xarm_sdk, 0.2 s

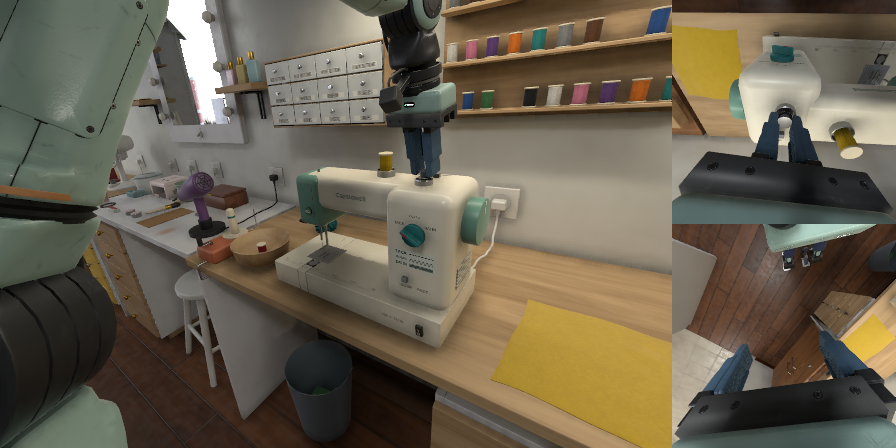R 270 -170 493, 0 0 -100, 0 100 0, 94. L 391 477 301, 17 12 -98, -57 82 0, 18. Camera 183 -5 422, 10 92 -39, 99 -14 -9
right.set_servo_cartesian([269.9, -170.3, 492.7, -179.9, 0.0, 180.0])
right.set_gripper_position(850)
left.set_servo_cartesian([391.1, 476.6, 300.9, -180.0, 12.1, -144.9])
left.set_gripper_position(165)

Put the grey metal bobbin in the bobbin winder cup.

right.set_servo_cartesian([269.8, -170.3, 492.7, -179.9, 0.0, 180.0])
left.set_servo_cartesian([390.6, 477.4, 294.9, -180.0, 12.1, -144.9])
left.set_gripper_position(0)
